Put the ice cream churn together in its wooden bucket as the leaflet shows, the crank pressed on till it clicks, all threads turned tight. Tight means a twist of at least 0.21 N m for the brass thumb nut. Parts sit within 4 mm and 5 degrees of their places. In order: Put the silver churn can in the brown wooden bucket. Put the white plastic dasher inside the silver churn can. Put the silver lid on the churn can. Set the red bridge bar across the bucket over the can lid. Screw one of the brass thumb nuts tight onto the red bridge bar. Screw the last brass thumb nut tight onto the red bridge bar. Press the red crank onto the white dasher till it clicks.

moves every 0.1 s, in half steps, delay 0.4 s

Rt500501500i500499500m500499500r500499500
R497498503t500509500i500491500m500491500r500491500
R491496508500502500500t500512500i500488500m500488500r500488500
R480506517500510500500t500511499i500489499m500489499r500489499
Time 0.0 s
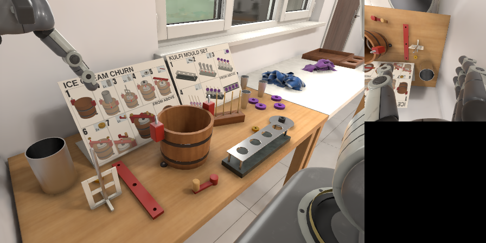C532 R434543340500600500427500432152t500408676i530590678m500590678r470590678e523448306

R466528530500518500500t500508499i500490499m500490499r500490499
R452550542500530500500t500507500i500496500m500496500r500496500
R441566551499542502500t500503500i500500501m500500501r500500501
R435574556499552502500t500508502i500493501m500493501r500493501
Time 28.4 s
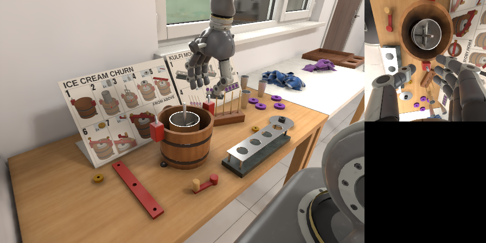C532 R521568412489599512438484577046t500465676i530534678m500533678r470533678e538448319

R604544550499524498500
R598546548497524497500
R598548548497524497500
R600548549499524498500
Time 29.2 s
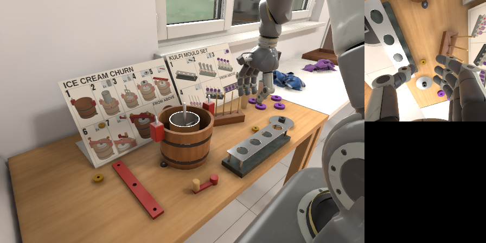C532 R566586434496600508468491594046t500465676i530534678m500533678r470533678e543463347

R598552548501516498500
R587554543501512498500
R569554533501508498500
R546552522
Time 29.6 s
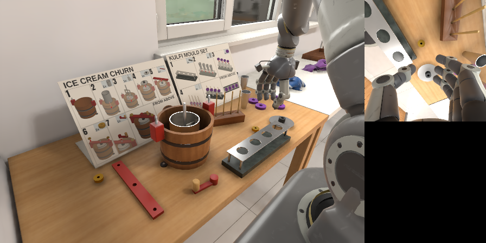C532 R589597444498600506483494598046t500465676i530534678m500533678r470533678e552476361

R521544513502502499500
R505530506
R499514502
R498504499
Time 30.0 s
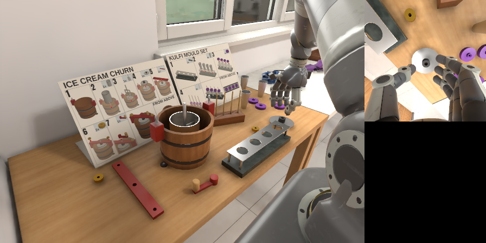C532 R607609453499600504492496600046t500465676i530534678m500533678r470533678e563494372

hold
R498500499
hold
hold
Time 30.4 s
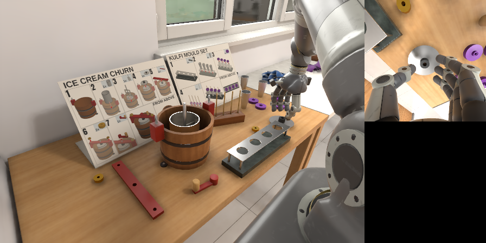C532 R608615454500600505492495600046t500465676i530534678m500533678r470533678e565499374

hold
R500516500
R499530502
R499534502
R500526500
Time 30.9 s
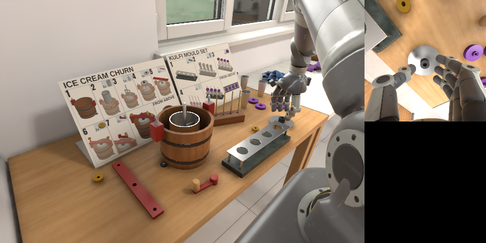C532 R608615454500600505492495600046t500465676i530534678m500533678r470533678e565499374

R501514498
hold
hold
Rt500508500i500492500m500491500r500491500
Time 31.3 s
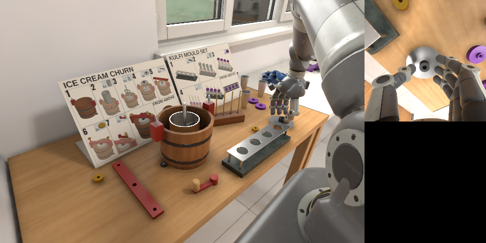C532 R608620454500600505492495600046t500465676i530534678m500533678r470533678e566502376

Rt500512500i500488500m500488500r500488500
Rt500512500i500488500m500488500r500488500
Rt500501500i500499500m500499500r500499500
Rt500505499i500498499m500497499r500497499
Rt500508497i500497499m500495498r500496498
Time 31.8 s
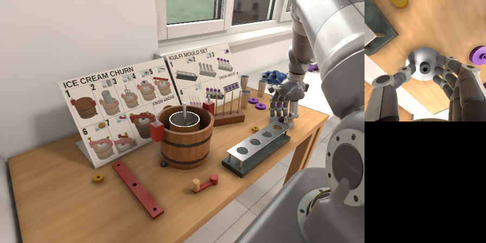C532 R608621454500600505492495600043t500466676i530532678m500532678r470532678e566503376

Rt500513496i500493498m500492498r500493498
Rt500510497
Rm500492498r500496499
Ri500498500m500490498
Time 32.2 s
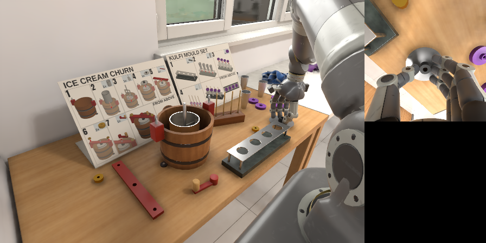C532 R608621454500600505492495600027t500474676i530524678m500524678r470523678e566503376

Rm500490497r500498500
hold
Rt500508497i500499500m500489497
R498490499
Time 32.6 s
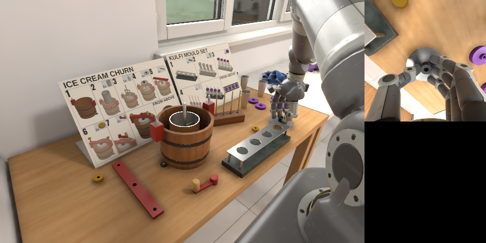C532 R608621454500600505492495600022t500478675i530518676m500524678r470517676e566503376

R496468499
R487446494e480466490
R473434486
R451430477
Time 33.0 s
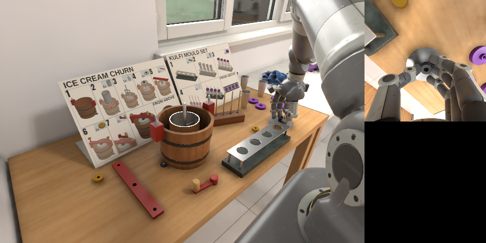C532 R608622454500600505492495600022t500478675i530517676m500523678r470515676e566503376

R433430467
R418434459
R409440456
R405444455
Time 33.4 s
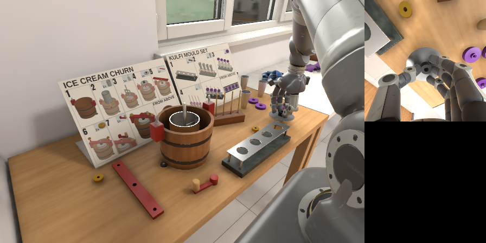C532 R605612453500600506492494600022t500479675i530516676m500524679r470515676e562495373

R405446453
R404446453
R404446453499500502500
R405446455
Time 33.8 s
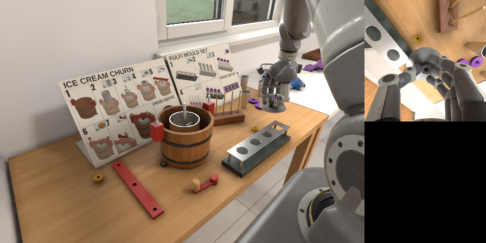C532 R588597444500600506492494600022t500479675i530516676m500524679r470515676e550479363

R405444455
R405446455
R404448453
R404450453
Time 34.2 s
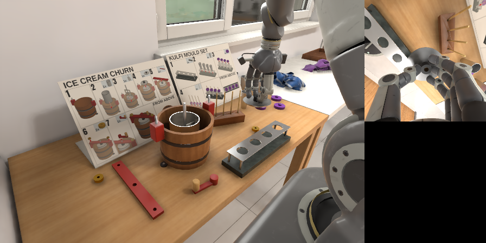C532 R567586434500600507492493599022t500479675i530516676m500524679r470515676e540465349

R402450452t500507498m500488496r500499500
R401452454
R401456454
R405462455
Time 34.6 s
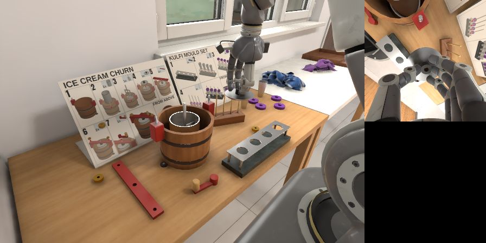C532 R546574424499600507492493599022t500479675i530516676m500524679r470515676e533456334

R409470456
R418482461
R429494466
R443508473e483500487
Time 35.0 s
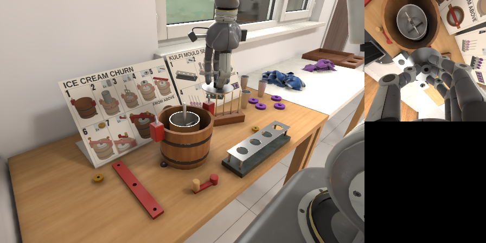C532 R524563413499600507492493599022t500479675i530516676m500524679r470514676e531450321

R458524479
R474532488
R490534497
R498526499
